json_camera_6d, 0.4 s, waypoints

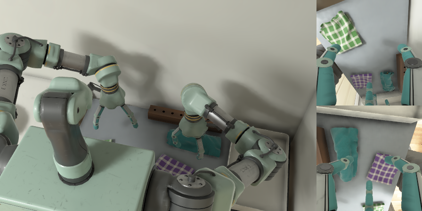R 122 140 1329, 5 70 71, -64 57 -51, 84, tips 0 -50 146, 43 25 147, -43 25 146. L -151 41 1371, 5 66 75, 0 -75 66, 142, tips 0 81 147, 70 -40 146, -70 -40 147. Camera 1205, 0 -65 -76
{"right": {"position": [0.122, 0.140, 1.329], "rotation": [0.768, 0.427, -0.477, -0.638, 0.572, -0.515], "gripper": 0.084, "thumb": [0.000, -0.050, 0.146], "index": [0.043, 0.025, 0.147], "middle": [-0.043, 0.025, 0.146]}, "left": {"position": [-0.151, 0.041, 1.371], "rotation": [-0.999, 0.035, 0.041, 0.001, -0.752, 0.659], "gripper": 0.142, "thumb": [0.000, 0.081, 0.147], "index": [0.070, -0.040, 0.146], "middle": [-0.070, -0.040, 0.147]}}

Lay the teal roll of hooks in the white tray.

{"right": {"position": [0.127, 0.111, 1.370], "rotation": [0.511, 0.628, -0.586, -0.859, 0.384, -0.337], "gripper": 0.076, "thumb": [0.000, -0.046, 0.146], "index": [0.040, 0.023, 0.147], "middle": [-0.039, 0.023, 0.147]}, "left": {"position": [-0.192, 0.008, 1.407], "rotation": [-0.995, 0.057, 0.082, 0.011, -0.749, 0.662], "gripper": 0.142, "thumb": [0.000, 0.081, 0.147], "index": [0.069, -0.040, 0.147], "middle": [-0.070, -0.040, 0.147]}}
